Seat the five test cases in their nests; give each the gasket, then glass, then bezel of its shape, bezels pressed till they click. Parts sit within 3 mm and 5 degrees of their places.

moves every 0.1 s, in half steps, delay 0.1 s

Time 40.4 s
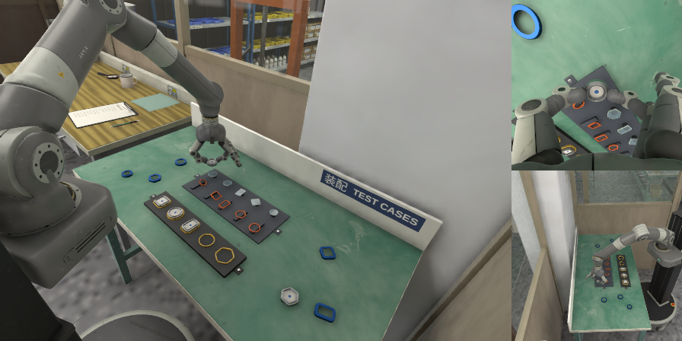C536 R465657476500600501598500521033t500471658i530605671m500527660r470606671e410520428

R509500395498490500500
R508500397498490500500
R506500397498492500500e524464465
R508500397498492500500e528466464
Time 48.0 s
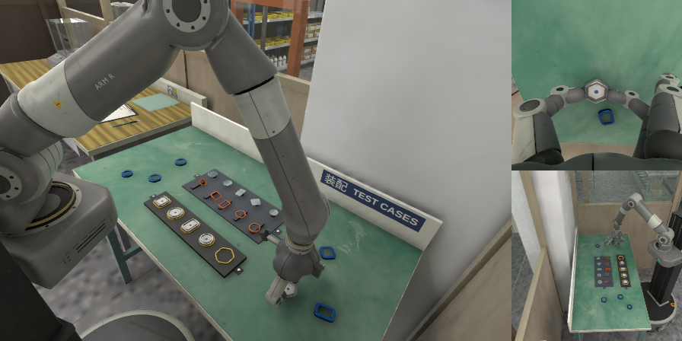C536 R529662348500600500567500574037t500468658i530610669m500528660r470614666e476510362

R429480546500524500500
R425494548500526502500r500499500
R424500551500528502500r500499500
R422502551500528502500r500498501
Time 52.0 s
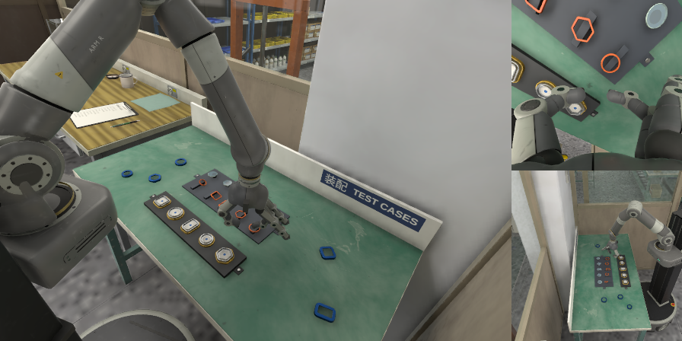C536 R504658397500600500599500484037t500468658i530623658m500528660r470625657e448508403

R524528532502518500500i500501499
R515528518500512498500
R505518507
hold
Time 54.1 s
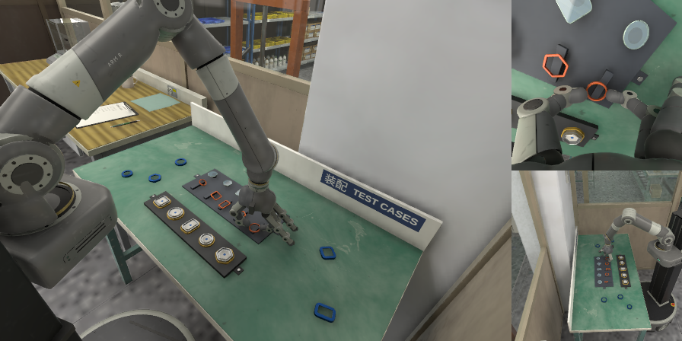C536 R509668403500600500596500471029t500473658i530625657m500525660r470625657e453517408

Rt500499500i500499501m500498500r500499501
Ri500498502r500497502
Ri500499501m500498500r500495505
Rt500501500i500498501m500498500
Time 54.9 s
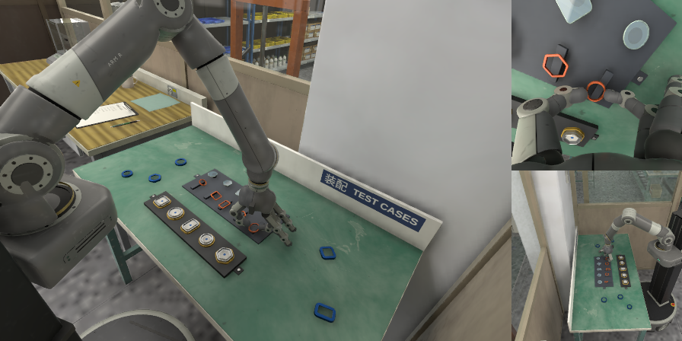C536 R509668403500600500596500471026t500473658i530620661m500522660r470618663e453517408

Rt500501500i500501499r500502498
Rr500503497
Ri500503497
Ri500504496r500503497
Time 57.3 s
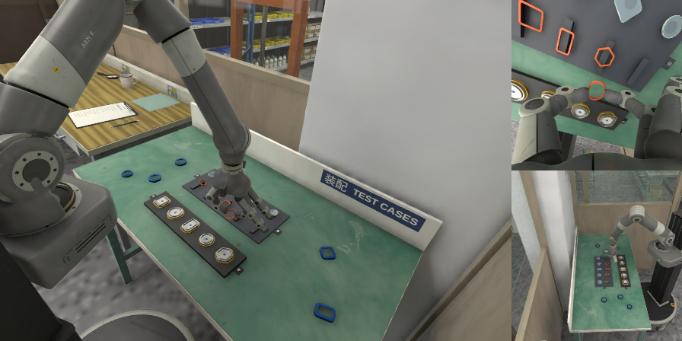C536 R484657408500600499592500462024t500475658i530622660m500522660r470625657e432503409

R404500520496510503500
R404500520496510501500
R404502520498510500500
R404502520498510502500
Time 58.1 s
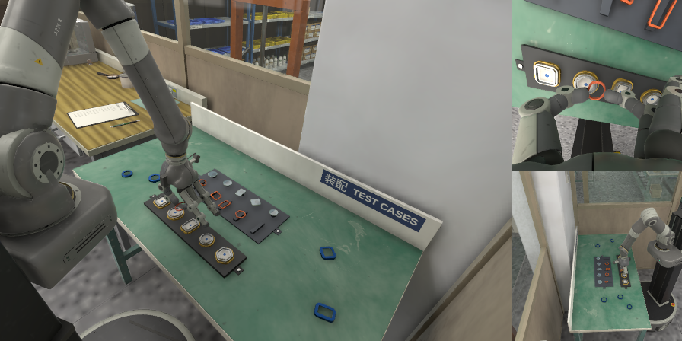C536 R446659415498600496586500449024t500475658i530622660m500522660r470625657e409499411

R478516504e500510510
Re503504504
R500500500500500500500
R500500500
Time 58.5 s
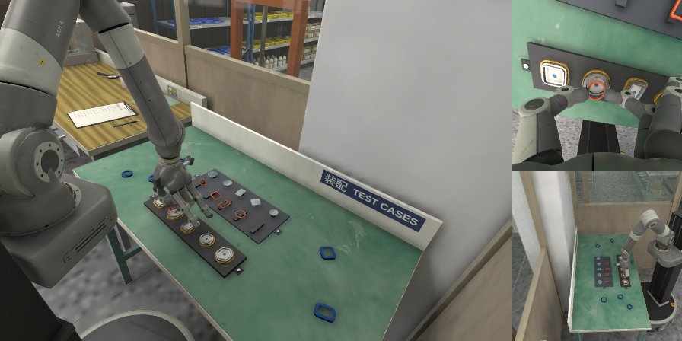C536 R442661416498600496585500448024t500475658i530622660m500522660r470625657e406501414

hold
hold
hold
R500506500
R500512500498500500500
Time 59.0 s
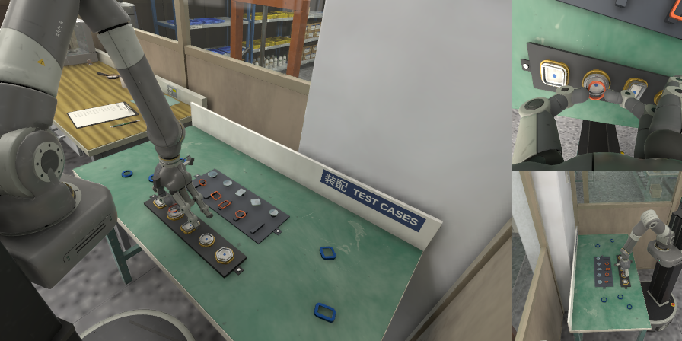C536 R442661416498600496585500448024t500475658i530622660m500522660r470625657e406501414

R500516500
R500516500t500496500m500505501
R500510498t500493500m500507501
R500506498m500507500
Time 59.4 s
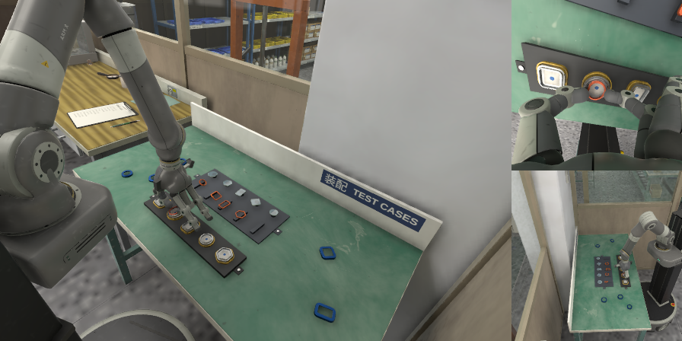C536 R441665416498600495586499448025t500475658i530622660m500523660r470625657e408503416

hold
hold
hold
hold
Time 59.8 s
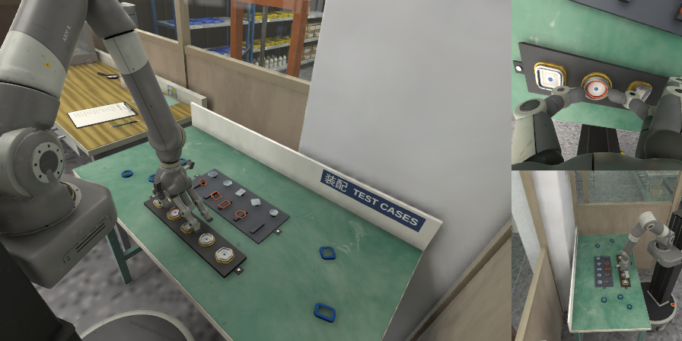C536 R441665416498600495585500448038t500469658i530622660m500530660r470625657e408504416

hold
R500492500
R502484502
R513472504500502500500
R528466509t500506500i500503497m500496500
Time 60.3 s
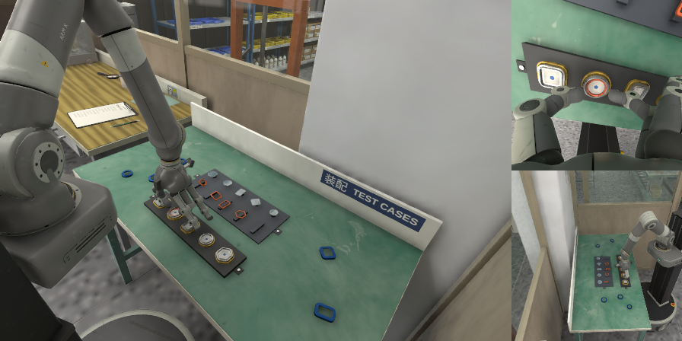C536 R442663416498600495585500448038t500469658i530622660m500530660r470625657e407503415

R550470515502504500500m500495500
R567478520502506500500
R578488526502508500500t500501499m500499499
R583496530502508498500t500504498i500501499m500493497r500497503
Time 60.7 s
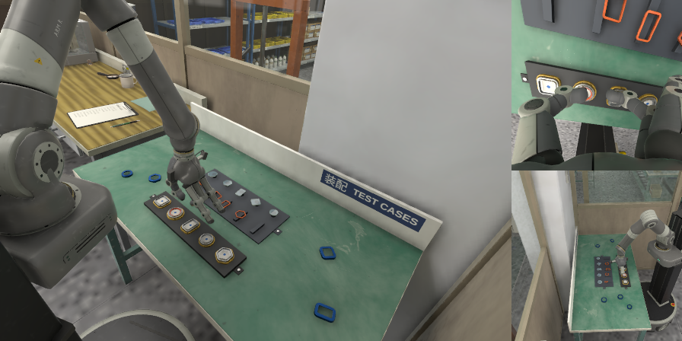C536 R454657420498600497583500445028t500474658i530621660m500525660r470625657e407501414

R587502529504508497500t500499499i500504497m500498499r500499500
R586506527504508497500t500502499i500501499m500492498r500497502
R578514524504506497500t500499500i500504496m500500501r500501499
R563522521504506497500t500503499i500499500m500495499r500497503
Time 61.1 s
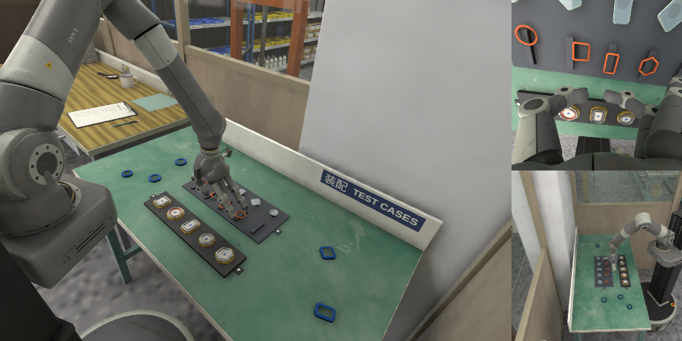C536 R473658426499600499580500440022t500475657i530622660m500520658r470622659e416507418

R543528514t500499501i500503497m500504502r500502498
R526528509502504498500
R511518504r500503497
R502506502
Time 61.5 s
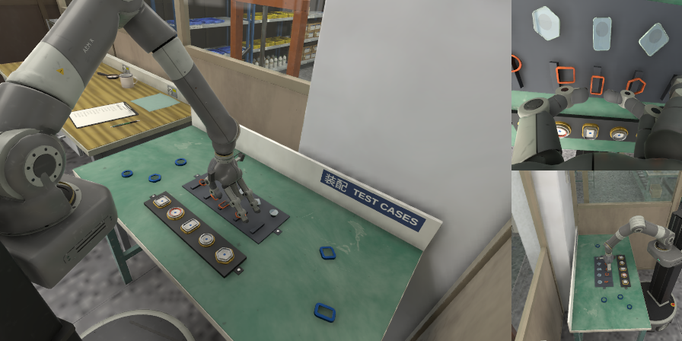C536 R482664429500600500578500437025t500475657i530624657m500523660r470624657e423515423

hold
hold
R502506502500498500500
R502512502
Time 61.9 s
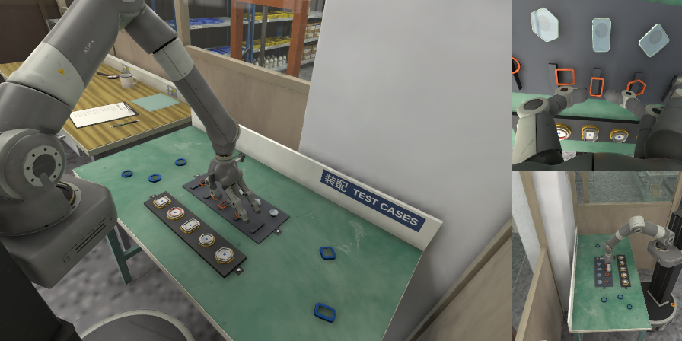C536 R482664429500600500578500437026t500474658i530625657m500523660r470624657e423515422

R502518500
R500518500
R500516500
R500512500
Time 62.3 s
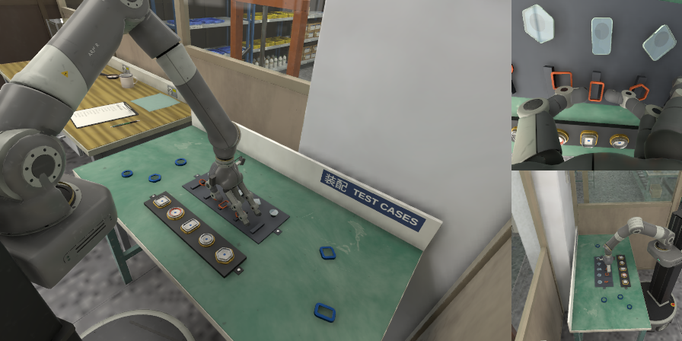C536 R482668430500600500578500438026t500474658i530625657m500523660r470624657e425518424

R500508500
hold
hold
Rt500506500m500496500
hold
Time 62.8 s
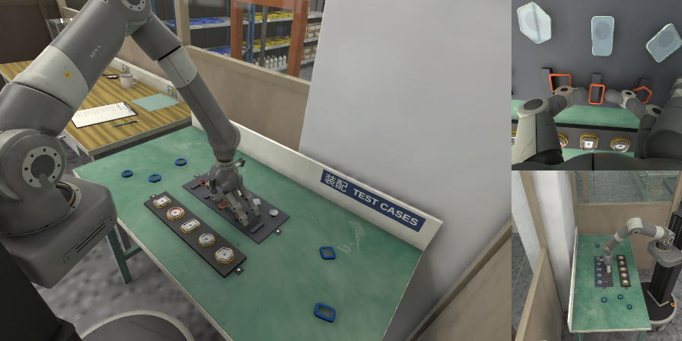C536 R482669430500600500578500438026t500474658i530625657m500523660r470624657e426519424

Rm500495500
Rt500501500i500499501m500499500r500499501
Ri500496504m500499500r500497503
Ri500495504r500496504
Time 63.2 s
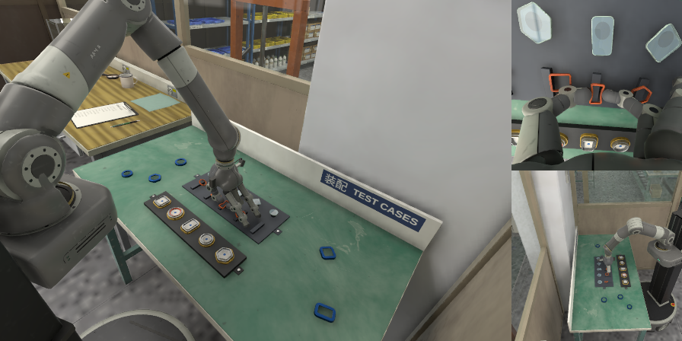C536 R482669430500600500578500438016t500479658i530625657m500519660r470624657e426519424

Rt500501500i500493506r500494505
Rm500499499r500494505
Ri500496503
Rr500497502
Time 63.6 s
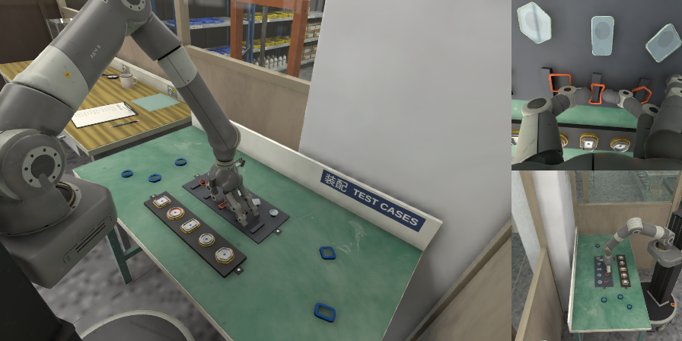C536 R482669430500600500578500438016t500479658i530618663m500519659r470618662e426519424

Rm500499500
Rr500499501
R500496500
R500490500m500499500
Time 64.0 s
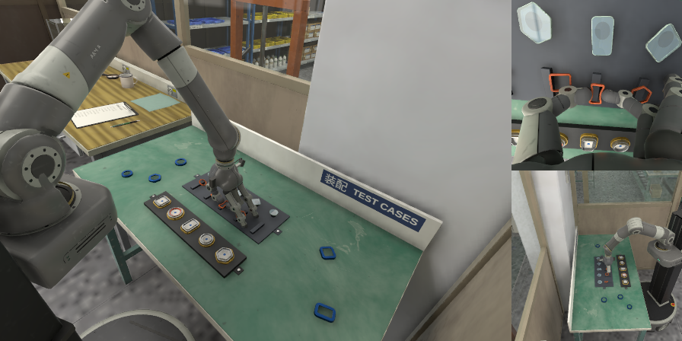C536 R482669430500600500578500438015t500480658i530616664m500518659r470616664e426519424

R500484500t500501499
R500480500
R500478500
R498478500
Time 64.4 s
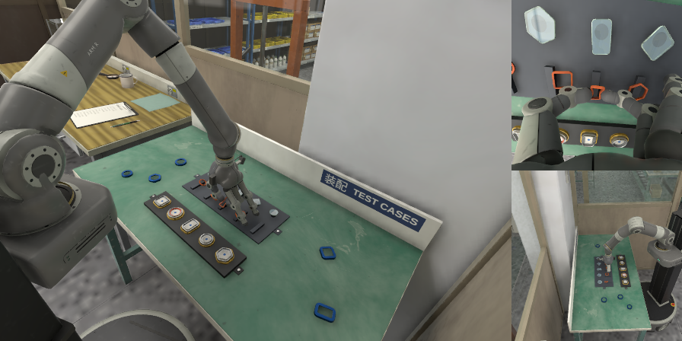C536 R482665430500600500578500438014t500480657i530616664m500517659r470616664e424516423

hold
hold
R502500500
hold
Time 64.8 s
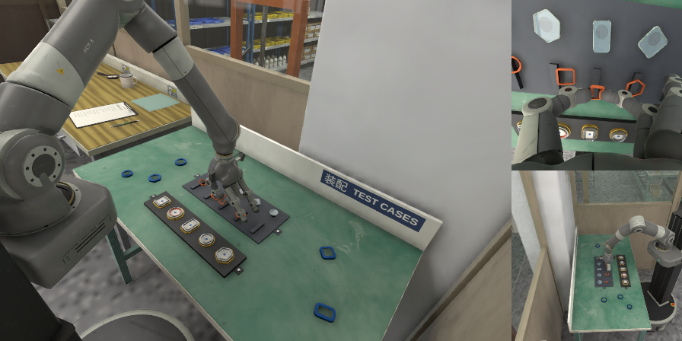C536 R482663430500600500578500438014t500480657i530616664m500517659r470616664e423515422

hold
hold
R490494490498498502500
R477488476496496503500
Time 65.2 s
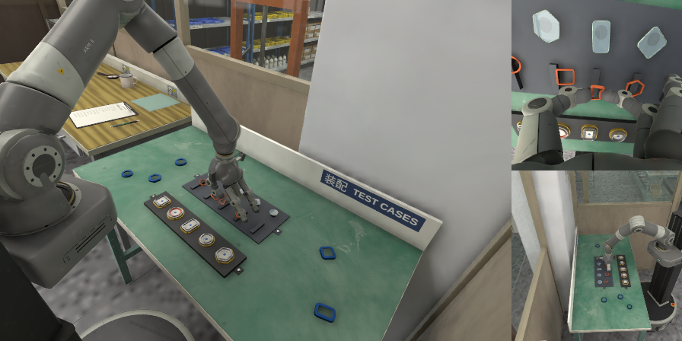C536 R482663429500600500578500438014t500480657i530616664m500517659r470616664e423514422

R460480459494494503500
R445474445492492503500
R437478436493492505500
R435486433491492506500
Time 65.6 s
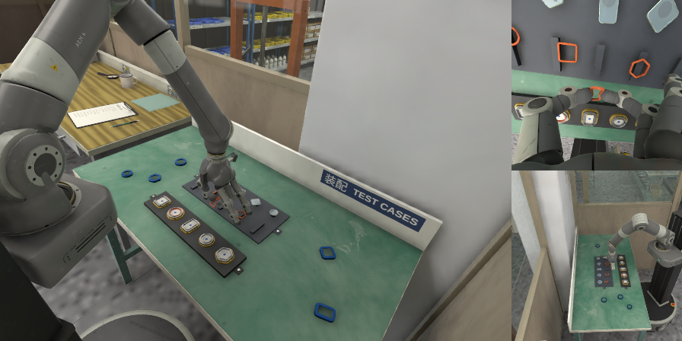C536 R474659421498600496581499441014t500480657i530616664m500517659r470616664e419508419

R438500438491492506500
R446514447493492505500
R465520462495494505500
R479520475
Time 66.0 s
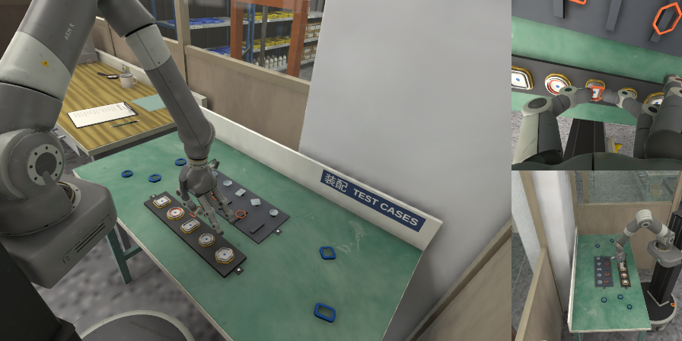C536 R459659406495599490585499447014t500480657i530616664m500517659r470616664e417503415

R490512488
hold
hold
hold
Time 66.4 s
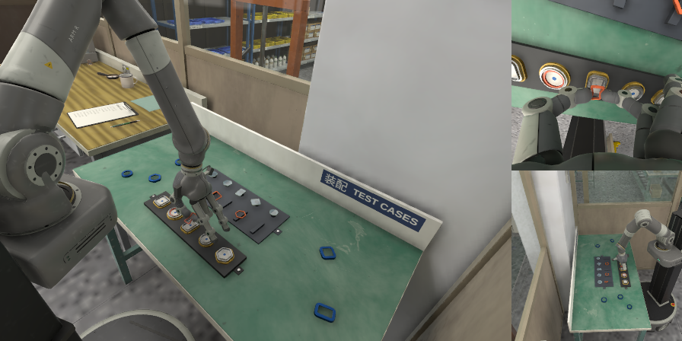C536 R457661404494599489585500447014t500480657i530616664m500517659r470616664e418504415

hold
hold
R500506500
R500512498498502500500
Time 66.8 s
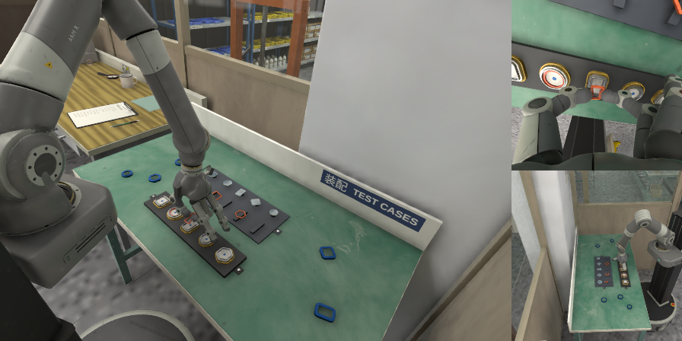C536 R457661404494599489585500447014t500480657i530616664m500517659r470616664e419504415

R500516498
R500514500r500500499
R500510498t500499500i500502499m500501500r500502498
R500506498t500497501i500506495m500504501r500507495
